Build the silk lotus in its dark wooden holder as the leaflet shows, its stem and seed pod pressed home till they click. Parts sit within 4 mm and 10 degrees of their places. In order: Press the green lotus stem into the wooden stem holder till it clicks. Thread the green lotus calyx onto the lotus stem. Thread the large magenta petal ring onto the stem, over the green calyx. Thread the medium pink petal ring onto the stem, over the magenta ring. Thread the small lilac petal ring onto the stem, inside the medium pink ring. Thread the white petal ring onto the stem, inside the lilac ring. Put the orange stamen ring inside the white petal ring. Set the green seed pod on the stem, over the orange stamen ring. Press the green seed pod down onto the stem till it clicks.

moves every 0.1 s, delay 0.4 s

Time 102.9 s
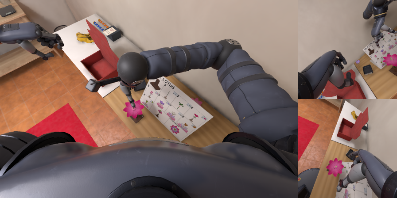C565 R475603304504597476457524587072t515488623i515605624m506543574r490540566l479539559e557566323 L411576335532594515419535452017t517475607i517431608m506456575r490460566l479461559e358547240 E500566

L501500500 B509499426
B510499424
B510499423
B510499425
B510499429
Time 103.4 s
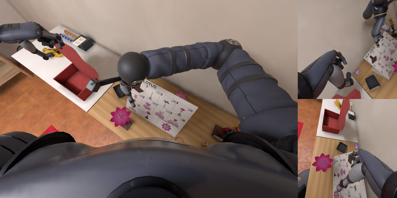C565 R475603303504597476457524587072t515488623i515605624m506543574r490540566l479539559e556566323 L411576335531594515419535452017t517475607i517431608m506456575r490460566l479461559e358547238 E500566

B509499435
B507499441
B506499449
B506500458
L499499498 B505500468
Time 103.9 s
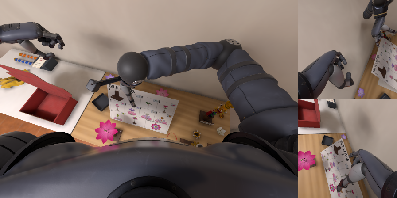C565 R475603303504597476457524587072t515488623i515605624m506543574r490540566l479539559e556566322 L411576335531594515419534452017t517475607i517431608m506456575r490460566l479461559e357547239 E500566

B503500479
B501500490
R498499498 L498500498
hold
hold
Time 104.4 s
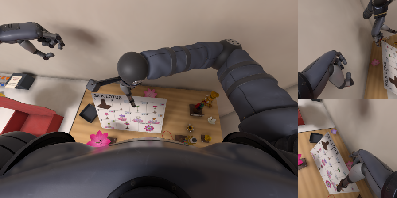C565 R475603303504597476457524587072t515488623i515605624m506543574r490540566l479539559e557566322 L411576335531594515419534452017t517475607i517431608m506456575r490460566l479461559e358547241 E500566

R501500501
hold
hold
hold
L500499499
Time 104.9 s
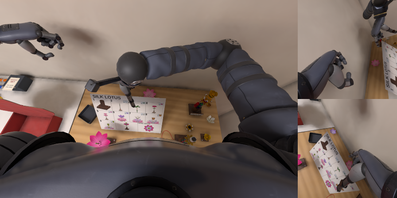C565 R475602303504597476457524587072t515488623i515605624m506543574r490540566l479539559e558566322 L410576335531594515419535452017t517475607i517431608m506456575r490460566l479461559e358547243 E500566

hold
L500500500
hold
hold
hold
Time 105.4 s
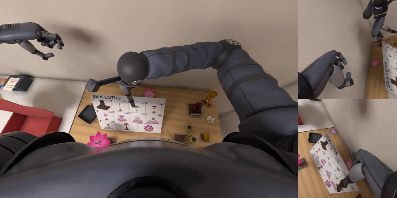C565 R475602303504597476457524587072t515488623i515605624m506543574r490540566l479539559e558566322 L410576335531594515419535452017t517475607i517431608m506456575r490460566l479461559e358547243 E500566

hold
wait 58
R503503506500500501500t500509502i500491502
R507508513500500502500
R513515524500501504500
R519521534500501506500
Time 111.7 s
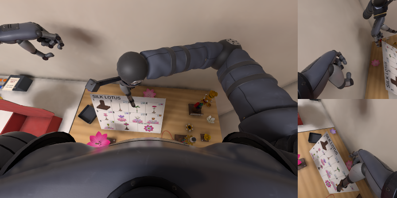C565 R475603303504597476457524587072t515488623i515605624m506543574r490540566l479539559e558566321 L410576335531594515419535452017t517475607i517431608m506456575r490460566l479461559e358547243 E500566

R521525538500502507500
R521528538500503507500
R519532535500504507500t500505501i500489501m500500499
R517536531499506506500t500500499i499500500m499500500e526514484
R516540527498508505500t500508501i500492501m500500499r500500499l500500499
